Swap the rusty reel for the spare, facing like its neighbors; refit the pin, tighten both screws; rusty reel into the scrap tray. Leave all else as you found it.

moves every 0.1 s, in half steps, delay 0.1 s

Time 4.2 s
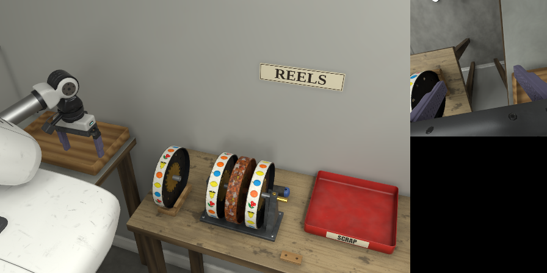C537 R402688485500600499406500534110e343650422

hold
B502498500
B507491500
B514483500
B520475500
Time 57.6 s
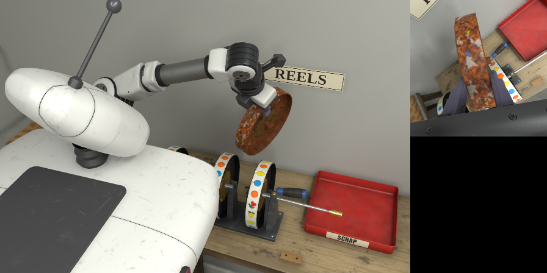C537 R538651475523581553565528429035e447632472

R609556489539516516500e624516516
R604568483538510517500e629512504
R599582477536508518500e633526500
R590592474535508517500e629530490
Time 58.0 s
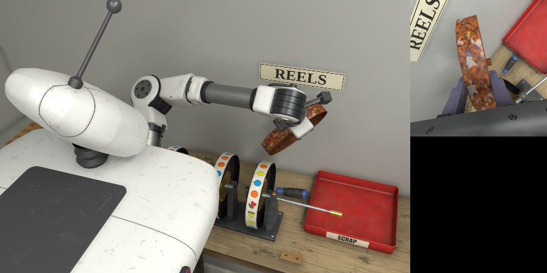C537 R560664472519566573550557435035e474635473

R585598471532508520500e623526477
R579600471530506521500
R576602468529506522500
R576604468527508527500
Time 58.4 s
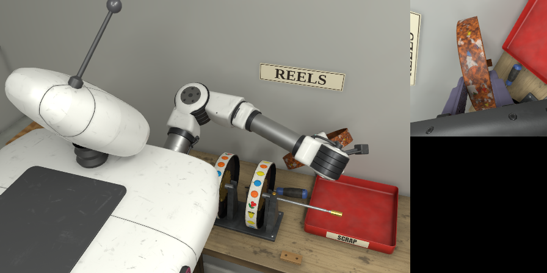C537 R578685466515550585537577448035e501642466

R576604468524506529500e616546440
R575600469523506528500
R571594470522506526500
R563586474519504526500
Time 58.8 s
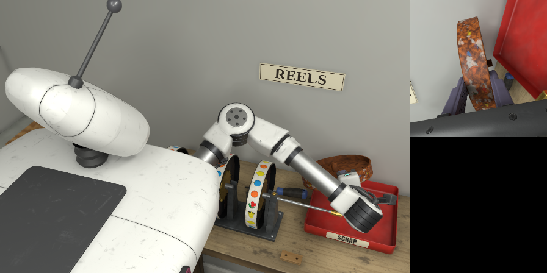C537 R595707460510537592516591461035e524654453

R555574477516504523500
R543560482513504520500
R532546487511502515500
R516526494507500507500
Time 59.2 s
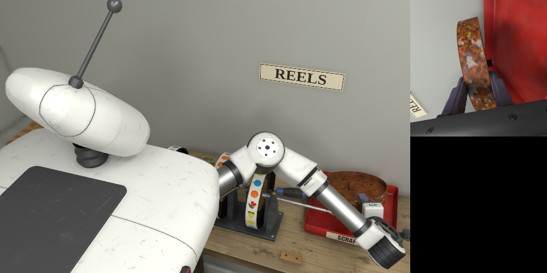C537 R606722455508529595500596471035e535665442

R506508497
hold
hold
R505516512
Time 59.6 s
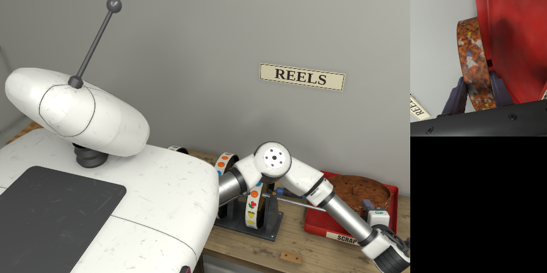C537 R607724454507528596498596472035e536666441

R510532520500500500500
R510538520
R508530514499500501527
R504518504
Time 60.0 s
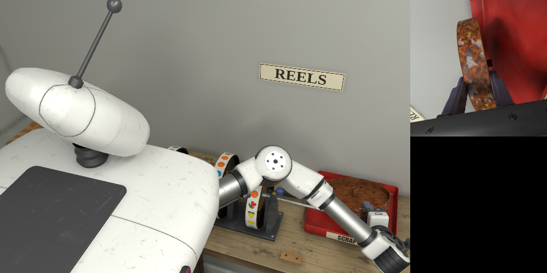C537 R609731458507530595498596471035e537671441

R501504501
hold
hold
hold
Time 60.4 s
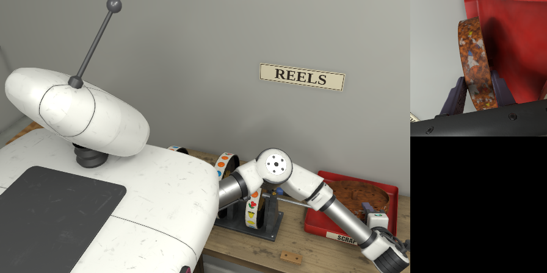C537 R610732458507530595497595470053e537671441

hold
hold
R500500500497500500500
R499506501484500501500
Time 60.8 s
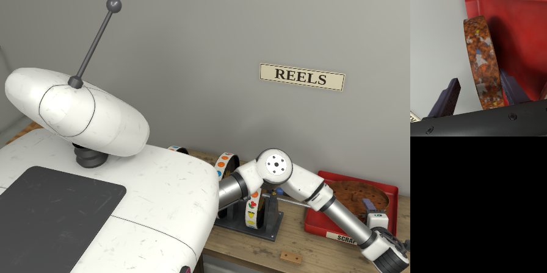C537 R610732458507530595497595470063e537671441

R497512506469500502507
R495518507462500503500
R493524507462500503500
R493530504462500503500
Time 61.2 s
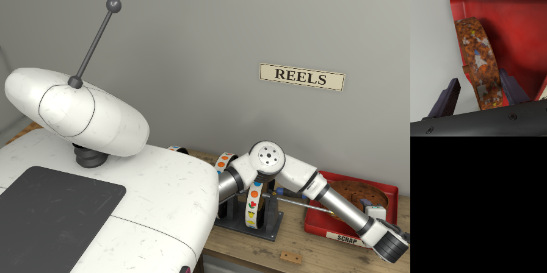C537 R609736459506553584496585447068e532670449

R491530502465500503500
R496518501477500502500
R499508501
hold
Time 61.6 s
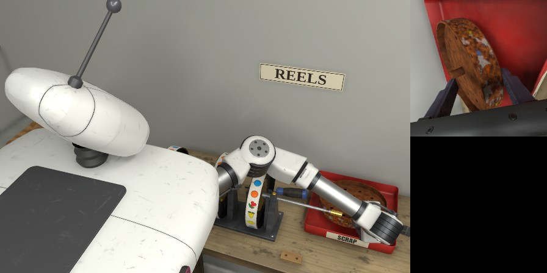C537 R608740460505567574495574433070e528671453

hold
hold
hold
R498482480
R496464463500500500490
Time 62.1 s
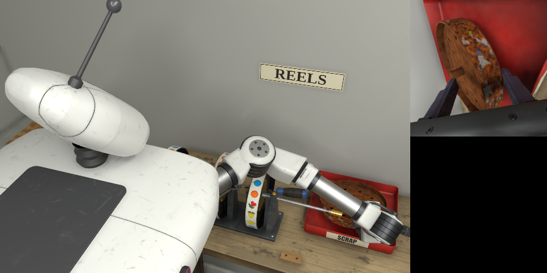C537 R607738457505567574495574433070e528670453

R492456461499498499500
R487456471497496494500
R478456491495492491500
R467454509489488488500
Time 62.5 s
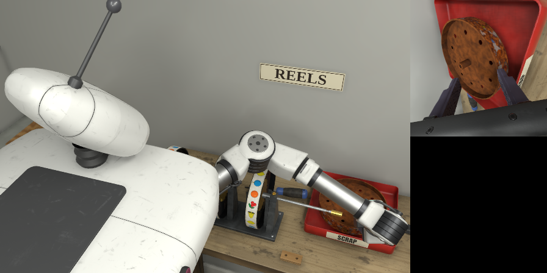C537 R605730452506568573500573432060e527665454

R454446526485482484500
R445438537484476480500
R433428545481472477500
R423418549477468475500
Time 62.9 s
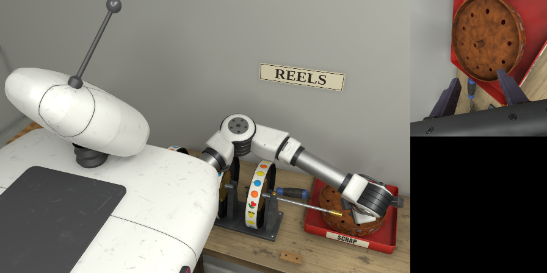C537 R593717460505576565522562425060e513657465

R412416552475466476500
R402422553477466478500
R393430549477468481500
R385440546477470483500e372492541
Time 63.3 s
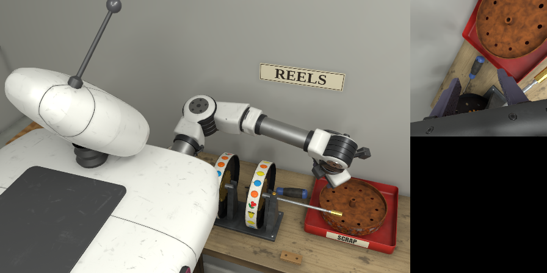C537 R572700470505585552550543424060e487650477

R378450545478472488500e368504534
R374462543478474491500
R370472539478478493500
R365478537479480495500e356500497
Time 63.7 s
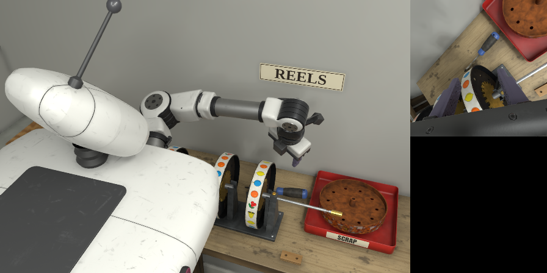C537 R545690479505592538566526430060e458651482

R363486534480480496500e352494481
R363492531480480496500
R363496531479480498500e363516463
R363500531479478498500e366506446
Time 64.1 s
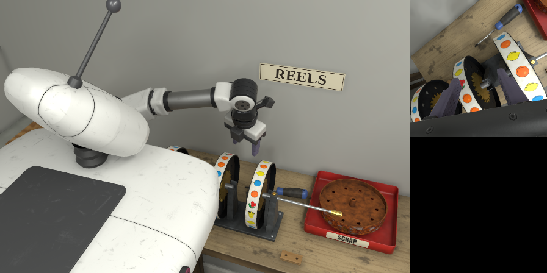C537 R516688486503597525577514438060e427653477

R361502530480478499500e377510440
R361504530480478499500e387500427
R369508529482478501500e401504428
R376508525483480502500e419496427
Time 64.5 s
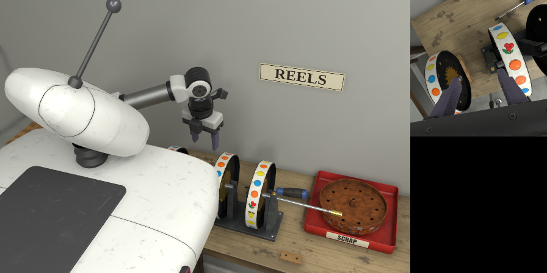C537 R487689492502599512587504450060e402654462

R392508521484484501500e438488432
R407508517487486501500e453496446
R429506514490488501500
R447506511491490502500
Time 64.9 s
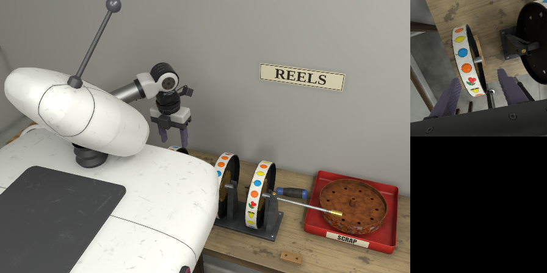C537 R466690495501600502591500459060e391654450

R471504507
hold
R500500500
hold
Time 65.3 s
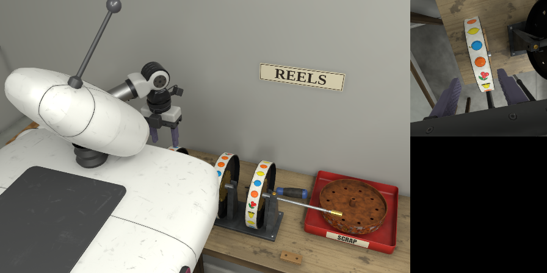C537 R463691496500600500592500462060e390654449

R501502499
R504520496
R507540493
R506552495500498500500
R504554496
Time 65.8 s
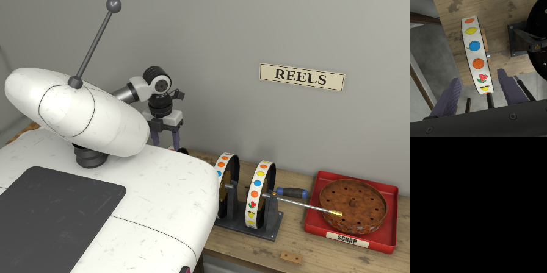C537 R464697495500600500592500462060e389657449

R501546499
R500534500
R500518500
hold
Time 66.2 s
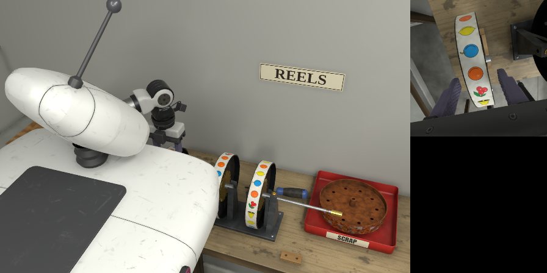C537 R464706495500600500593500462060e388661450

hold
R500500500500500500460
R499500501500500500460
R500500500500500500460
hold
R500500500500500500460
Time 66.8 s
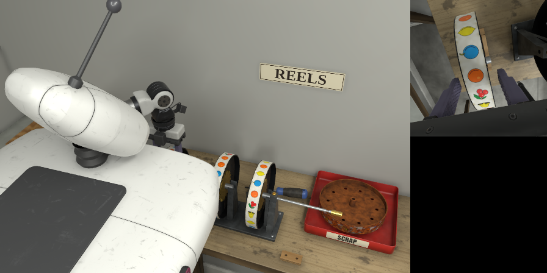C537 R464706495500600500593500462049e388661449

R500500500500500500460
R500500500500500500490
R500500500501500501490
R500500500501500501490
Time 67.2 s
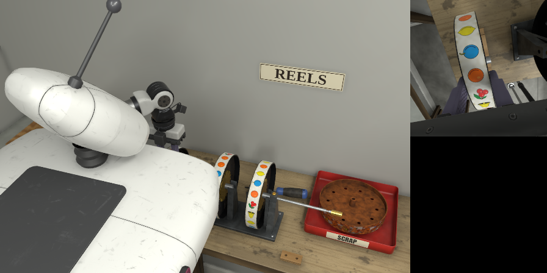C537 R464706495500600500593500462035e388661449

hold
R499500501500500500500
hold
hold
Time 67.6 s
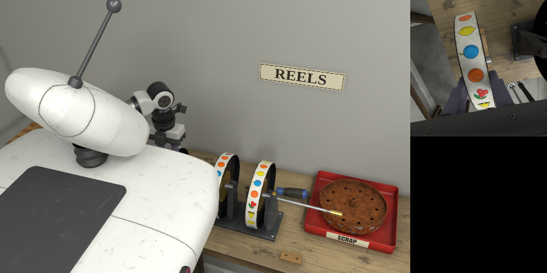C537 R464706495500600500593500462035e388661449

hold
hold
R500476500
R501450499
R506430492500498497500
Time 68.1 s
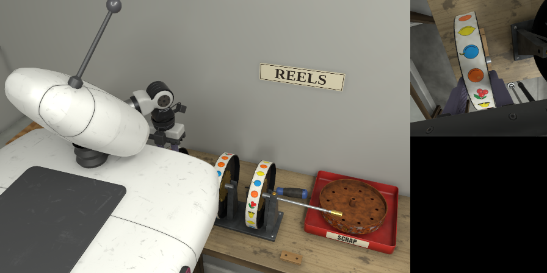C537 R464702495500600500593500462035e388658449

R512420484499494496500
R518414472499490496500
R525408466499488493500
R531396457498486489500
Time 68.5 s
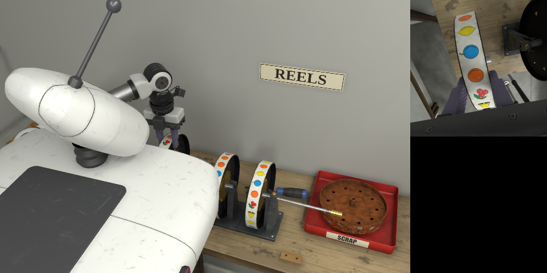C537 R467685490503600499594497467035e391649447

R535386452496484490500
R537384449496484490500e524446491
R546386450495488488500e531470515
R551400453495494488500e539474524
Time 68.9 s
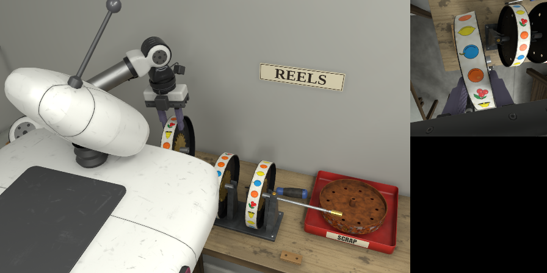C537 R475661480511599497597489479035e396639447

R557416461495498491500e543464517
R562440467496506493500
R566462474496514493500
R569484483497520494500
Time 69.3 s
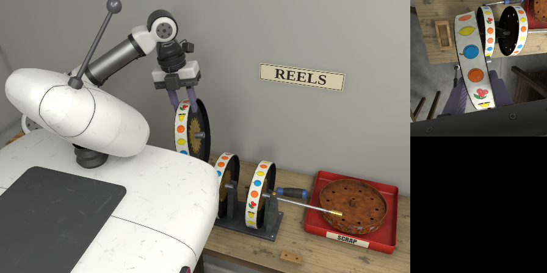C537 R488645472517598493596482478035e406632451

R571498489497524494500
R568504491497522494500e550504546
R561506495499518496500e551520556
R547514498500510500500e544516541
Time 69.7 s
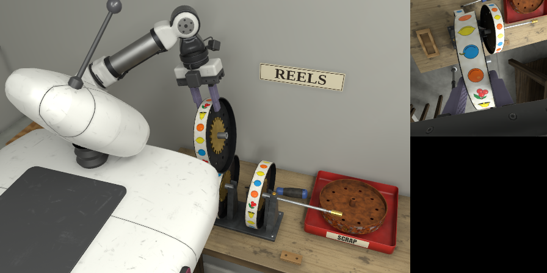C537 R502645470519597488590478463035e417633461

R535526500503502506500e532502520
R532540506505496512500
R535554509508496514500e537504523
R542568513511496517500e549516536
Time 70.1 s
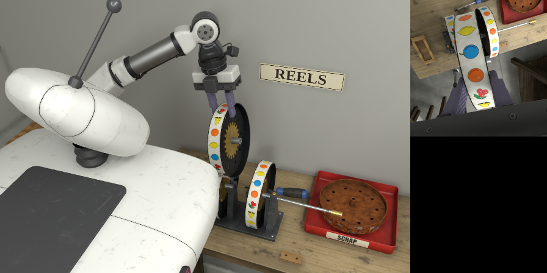C537 R511652470513599491591485462035e424633465

R545578513515498519500e554508529
R536574510511498515500
R522566504505500509500e525524524
R510552502503500503500e514542530
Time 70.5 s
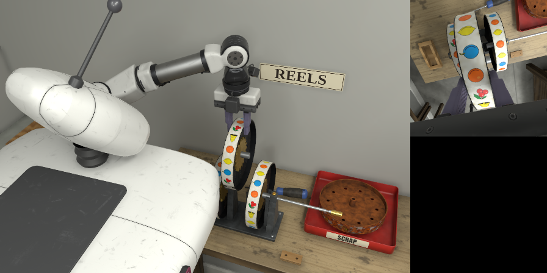C537 R519668473501600499593499462035e433637471

R501538501e503536521
R500520500
R499504499
hold
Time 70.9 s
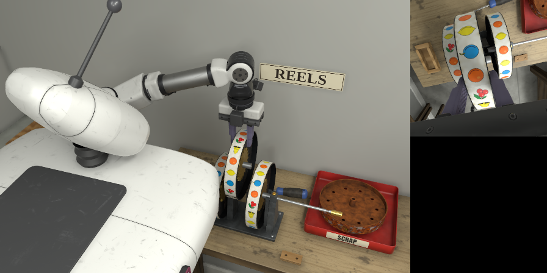C537 R520676473500600500593500462035e433642474

hold
R500518500
R501540501
R501556501
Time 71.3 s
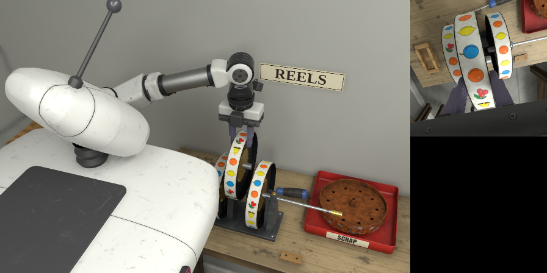C537 R520678473500600500593500462035e433643475

R503562503
R501562501
R501556501
R500548500
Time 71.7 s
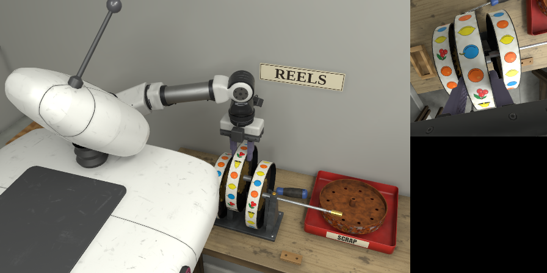C537 R520692473500600500593500462035e431649477

R500540500
R500530500
R499520499
R500512500
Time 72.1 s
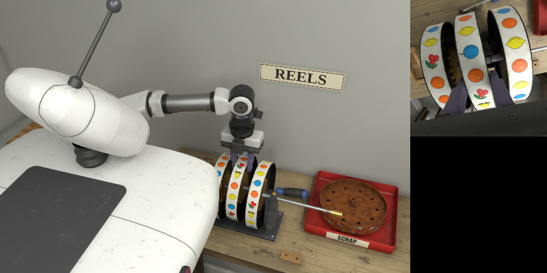C537 R520700473500600500593500462035e431652478

hold
hold
R500500500500500500512
hold
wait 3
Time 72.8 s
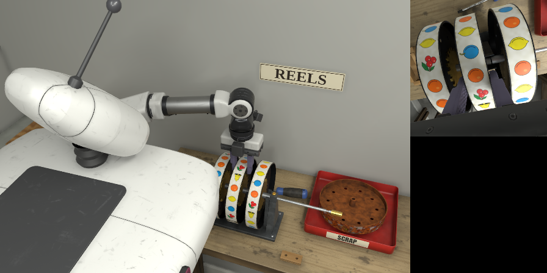C537 R520701473500600500593500462035e431652478

hold
hold
hold
R500496500
R500474500
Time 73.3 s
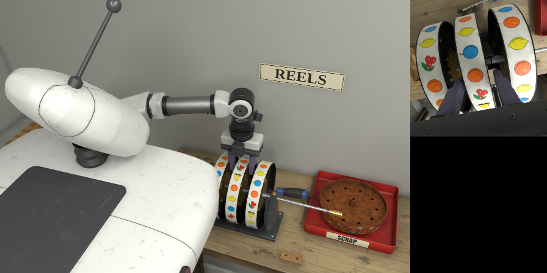C537 R520701473500600500593500462047e431652478

R501454499500500500486e507484496
R506448497501504501500e514482498
R514454495501508501500
R527468488501518501500
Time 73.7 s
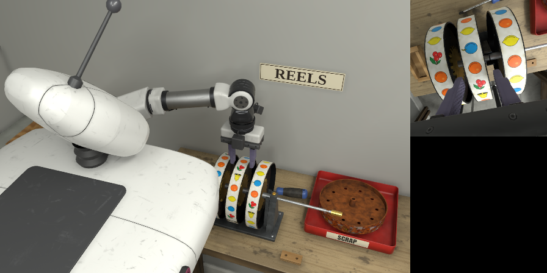C537 R521692473500600500592501460039e434648477

R542482483500528503500
R560494477501540504500
R576502471501550504500
R591512463501560507500
